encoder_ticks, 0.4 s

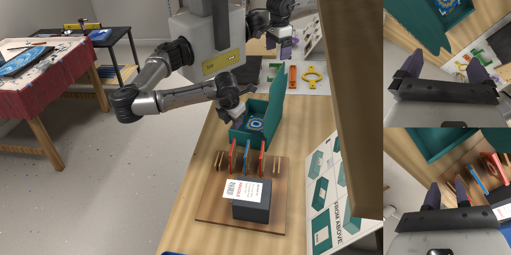R joints 93 55 -86 117 106 -87 -38, 437 -211 1023, -13 21 -97, 98 19 -9, 33. L joints 112 30 -80 120 118 -98 -11, 357 76 1170, 0 0 -100, -96 26 0, 94. Torso joints 372. Base. Camera 1140 -735 1688, -71 36 -61, 53 84 -12
3102,2668,1065,3377,3258,1058,1621,33,3325,2394,1141,3419,3387,931,1918,94,372,0,0,2048

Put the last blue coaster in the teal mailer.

3094,2586,1036,3255,3116,1009,1266,33,3325,2394,1141,3419,3388,930,1918,94,372,0,0,2048
